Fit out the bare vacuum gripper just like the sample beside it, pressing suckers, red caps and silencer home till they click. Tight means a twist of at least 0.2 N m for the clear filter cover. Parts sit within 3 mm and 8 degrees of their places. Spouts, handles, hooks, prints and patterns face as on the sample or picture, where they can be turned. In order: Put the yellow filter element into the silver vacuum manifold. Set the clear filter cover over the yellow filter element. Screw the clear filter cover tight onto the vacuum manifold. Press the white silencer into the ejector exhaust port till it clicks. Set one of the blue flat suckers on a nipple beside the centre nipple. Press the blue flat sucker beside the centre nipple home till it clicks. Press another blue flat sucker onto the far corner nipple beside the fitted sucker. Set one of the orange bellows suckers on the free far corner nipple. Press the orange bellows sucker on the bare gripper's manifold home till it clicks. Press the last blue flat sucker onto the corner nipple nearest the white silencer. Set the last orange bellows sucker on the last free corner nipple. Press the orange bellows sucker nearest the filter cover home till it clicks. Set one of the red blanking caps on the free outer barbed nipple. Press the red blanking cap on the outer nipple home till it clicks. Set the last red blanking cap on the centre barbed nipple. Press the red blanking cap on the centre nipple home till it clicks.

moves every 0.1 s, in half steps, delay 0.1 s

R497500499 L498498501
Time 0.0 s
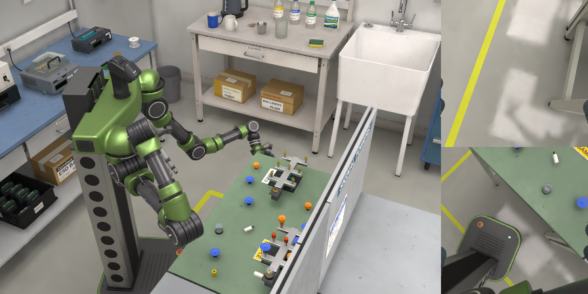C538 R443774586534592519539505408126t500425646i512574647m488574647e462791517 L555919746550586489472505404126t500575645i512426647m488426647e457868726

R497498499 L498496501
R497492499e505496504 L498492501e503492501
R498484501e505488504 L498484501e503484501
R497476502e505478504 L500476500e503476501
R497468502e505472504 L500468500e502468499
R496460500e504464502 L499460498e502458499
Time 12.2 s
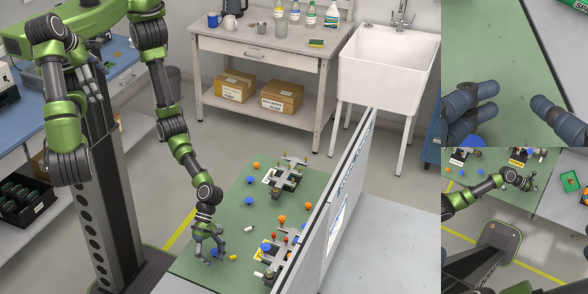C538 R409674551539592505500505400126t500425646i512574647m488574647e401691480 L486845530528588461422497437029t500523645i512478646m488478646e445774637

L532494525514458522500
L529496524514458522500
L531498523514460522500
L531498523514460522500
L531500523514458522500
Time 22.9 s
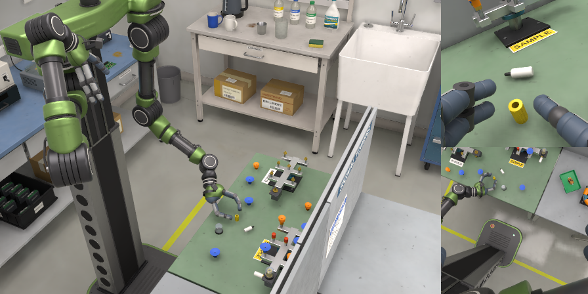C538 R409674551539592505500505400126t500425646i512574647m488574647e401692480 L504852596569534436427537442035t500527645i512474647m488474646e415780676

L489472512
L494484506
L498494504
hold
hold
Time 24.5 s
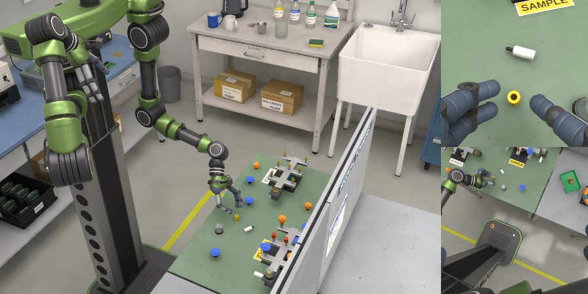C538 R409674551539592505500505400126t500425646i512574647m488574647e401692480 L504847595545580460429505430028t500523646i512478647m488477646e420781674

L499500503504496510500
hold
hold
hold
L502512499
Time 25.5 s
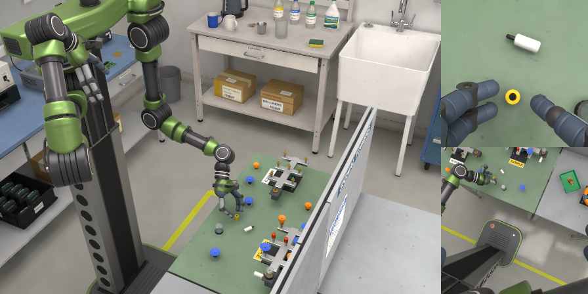C538 R410674551539592505500505400126t500425646i512574647m488574647e401692480 L506853594537586465431500427029t500524645i512477647m488477646e427781670

L503520501
hold
hold
L499500503
hold
hold
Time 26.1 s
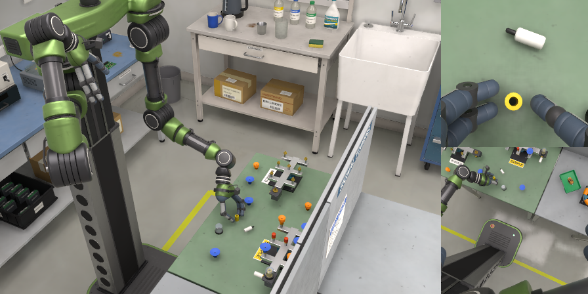C538 R409674551539592505500505400126t500425646i512574647m488574647e400692480 L506857594537586465431500427029t500524645i512477647m488477646e428781669

hold
Lt500496500i500504500m500503500
Lt500495500i500505500m500504500
Li500505500m500504500
Lt500495500i500505500m500504500
Lt500495500i500505500m500504500
Lt500495500i500505500m500504500
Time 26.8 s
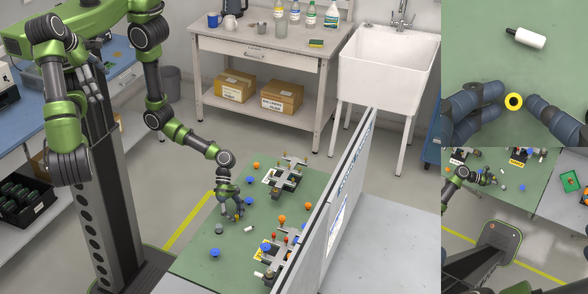C538 R409674551539592505500505400126t500425646i512574647m488574647e400692480 L506857594538586465431500427017t500517645i512484647m488483646e428781669

Lt500495500i500505500m500504500
Lt500495500i500505500m500504500
Lt500495500i500505500m500504500
Lt500501500i500500499m500504501
Lt500498499i500503499m500501500
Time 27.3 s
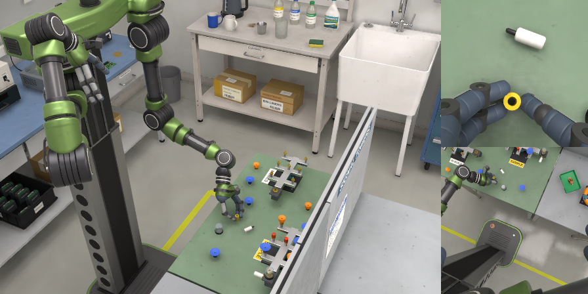C538 R409674551539592505500505400126t500425646i512574647m488574647e400692480 L506857594538586465431500427009t500513646i512488647m488487647e428781669

Lt500494498i500505498m500503499
Lt500490496i500507497m500504497
Lt500493497i500505498m500503498
Li500506498m500504498
hold
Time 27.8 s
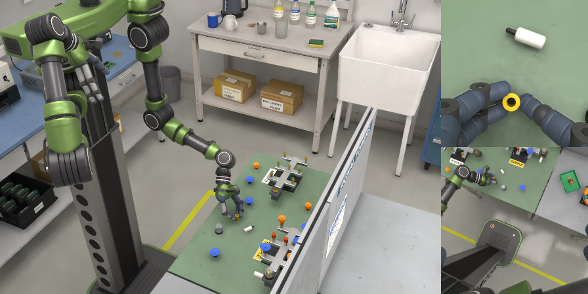C538 R409674551539592505500505400126t500425646i512574647m488574647e400692480 L506857594537586465431500427007t500511645i512488647m488487646e428781669

Lt500494498
hold
hold
L506482506500494500500i500507498m500505498
L514464510500488500500
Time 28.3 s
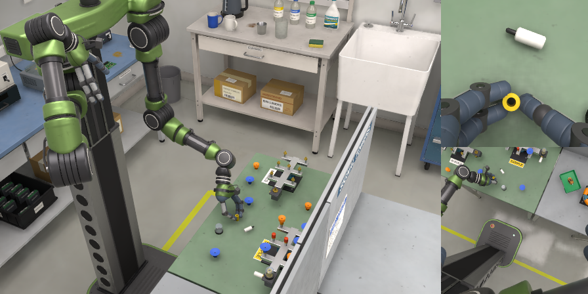C538 R409674551539592505500505400126t500425646i512574647m488574647e400692480 L506857594538586465432500427007t500512645i512488647m488487646e428781669

L530448521500476500500t500493497
L544442529501466502500m500505498
L555444534501458502500
L558448536501454502500m500506498
L557454535501452502500i500507497
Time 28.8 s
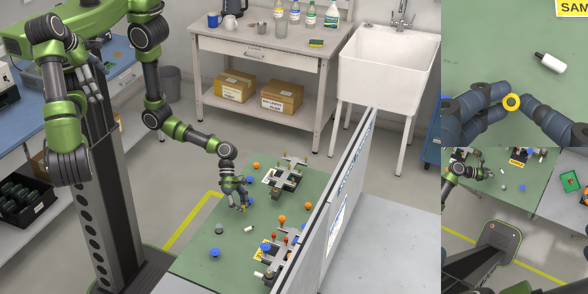C538 R409674551539592505500505400126t500425646i512574647m488574647e400692480 L514847598543586473447500415007t500511645i512488647m488487646e426781670

L557456535501452502500
L556458533504452502500
L556460536504454502500
L556460536504454502500t500492497
L558460536501454502500i500507497
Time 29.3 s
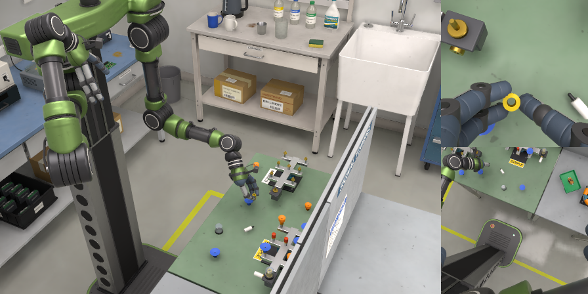C538 R409674551539592505500505400126t500425646i512574647m488574647e400692480 L527838606547588492481501402007t500512645i512489647m488487646e428781669

L561460537501454502500
L562464539501458502500i500508497m500506498
L558476536503464501500
L550488530503472501500
L532496520502482499500
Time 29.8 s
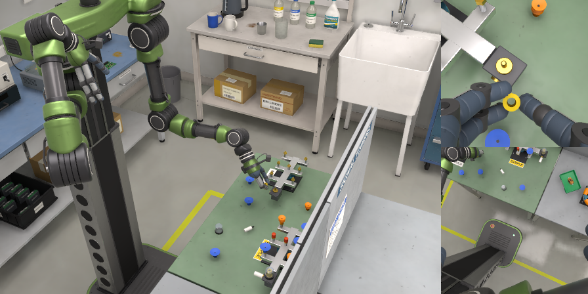C538 R410674551539592505500505400126t500425646i512574647m488574647e400692480 L539832614546588506509502400006t500512645i512489646m488487646e434781666

L515498512
hold
hold
hold
hold
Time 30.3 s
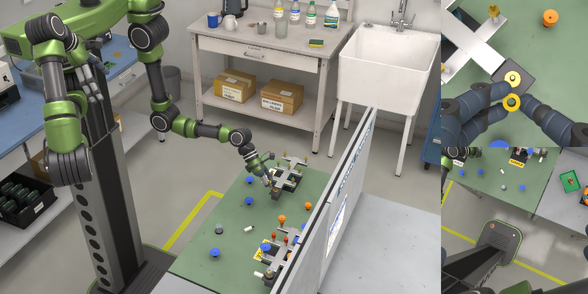C538 R409674551539592505500505400126t500425646i512574647m488574647e400692480 L541832615547588508513503401006t500512645i512489646m488487646e435781666

hold
hold
L499500503
L499500503
hold
L499500503
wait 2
L512500504499500503500
L523500507
L533502508498500504500
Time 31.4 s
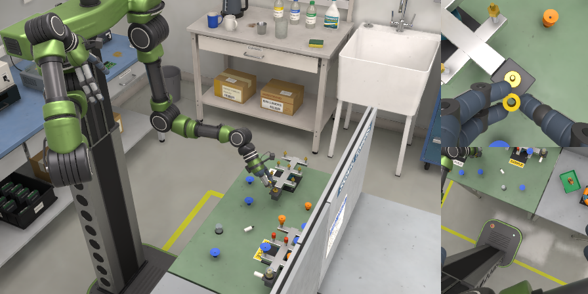C538 R409674551539592505500505400126t500425646i512574647m488574647e400692480 L542832615546588508513503401006t500512645i512489646m488487646e436781665

L538506507
L529518508498500504500
L519526504
L508532505
L502528503
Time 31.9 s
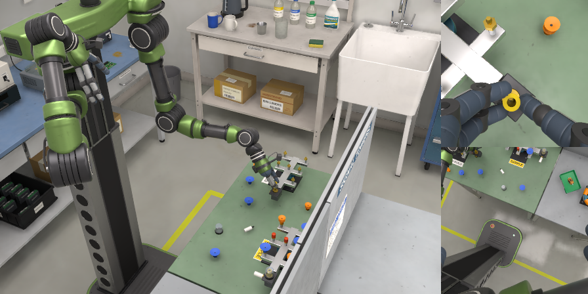C538 R410674551539592505500505400126t500425646i512574647m488574647e400692480 L548835616544590507513502401006t500512645i512489646m488487646e441780663

hold
L499508503
hold
hold
L498498501t500494498i500505498m500505498
Lt500498499i500502499m500502499
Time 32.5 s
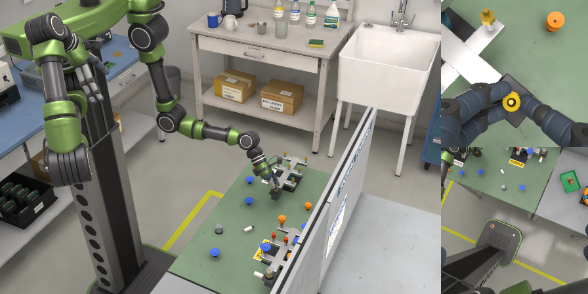C538 R409674551539592505500505400126t500425646i512574647m488574647e400692480 L548838616544590507513502401006t500512645i512489646m488487646e442780663

Lt500501500i500499500m500499500
Lt500502500i500498500m500498500
L499496503t500503500i500497500m500497500
L497494502t500504500i500496500m500496500
L494480502t500513500i500487500m500488500
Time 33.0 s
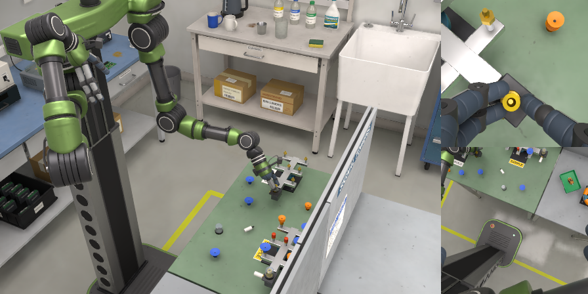C538 R410674551539592505500505400126t500425646i512574647m488574647e400692480 L548838616544590507513502401011t500514645i512486647m488485646e442780663

L486468497t500517500i500484500m500484500
L466462484500504504500m500487500
L439468467499508510500
L415480452501514516500
L399490441501518521500
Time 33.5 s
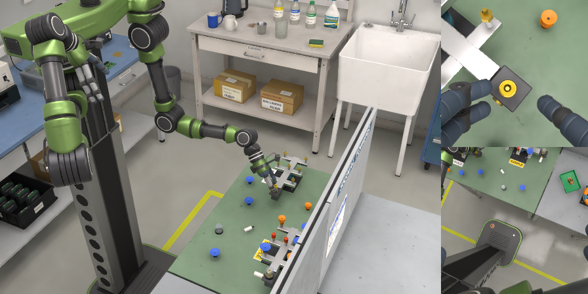C538 R410674551539592505500505400126t500425646i512574647m488574647e400692480 L543833613542590506511502401044t500531645i512470647m488470646e439780664

L392496433501520523500
L391502432500522526500
L391504432501522528500
L391506432502524529500
L391508432500524531500
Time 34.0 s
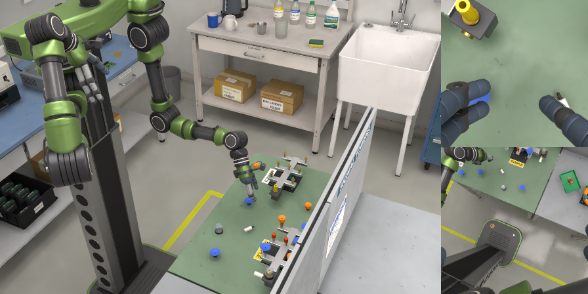C538 R409674551539592505500505400126t500425646i512574647m488574647e400692480 L520832598526596502495504400046t500532645i512469647m488469646e435781664

L392512431500524531500
L395518434501522528500
L399522438500520526500
L411528445499516522500
L425534455499514517500
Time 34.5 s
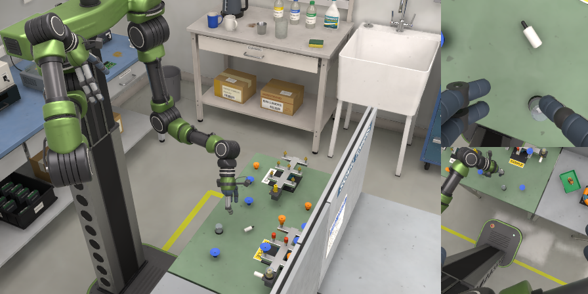C538 R409674551539592505500505400126t500425646i512574647m488574647e400692480 L498836584508600500479502402046t500532645i512469647m488469646e436781661

L446540468499510513500
L464540480499508510500
L482528490
hold
L497504502
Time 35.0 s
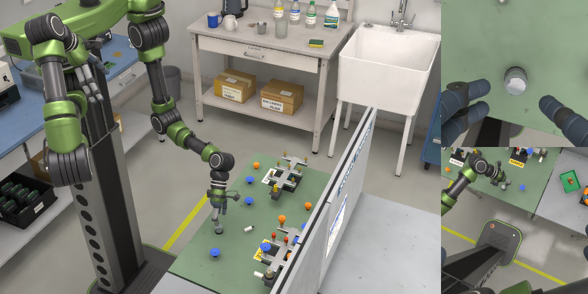C538 R409674551539592505500505400126t500425646i512574647m488574647e401691480 L489843578500600500473500404046t500532645i512469647m488469646e437780659

hold
hold
L499500503
L499502503
L499514503
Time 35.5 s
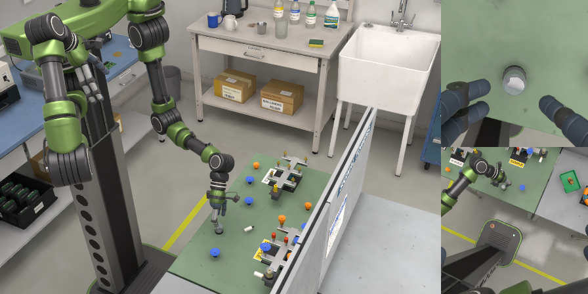C538 R409674551539592505500505400126t500425646i512574647m488574647e400691480 L489844578500600500473500404046t500532645i512469647m488469646e437780660

L499526503
L499540503
L500546500
L499544503
L498536501
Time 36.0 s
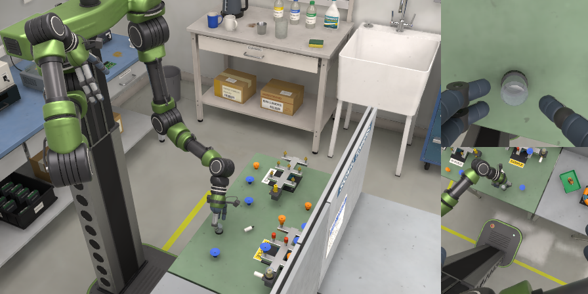C538 R409674551539592505500505400126t500425646i512574647m488574647e400692480 L489851578499600500473500404046t500532645i512469647m488469646e437780659

L499522503
L499510503499500498500
hold
L499500503
hold
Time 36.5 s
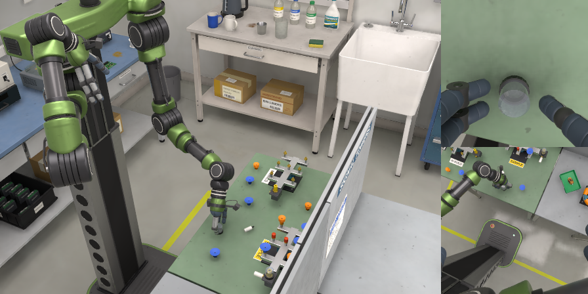C538 R409674551539592505500505400126t500425646i512574647m488574647e400691480 L489854578500600500473500404046t500532645i512469647m488469646e437780658

hold
Lt500495500i500505500m500504500
hold
Li500505500m500504500
Lt500495500i500505500m500504500
Lt500495500i500505500m500504500
Li500505500m500504500
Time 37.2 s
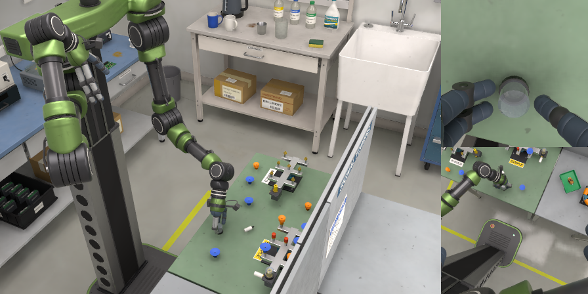C538 R409674551539592505500505400126t500425646i512574647m488574647e400692480 L489854578500600500473500404034t500526645i512475647m488474646e437780658

Lt500495500i500505500m500504500
Lt500495500i500505500m500504500
Li500505500m500504500
Lt500495500i500505500m500504500
Lt500501500i500500499m500504500
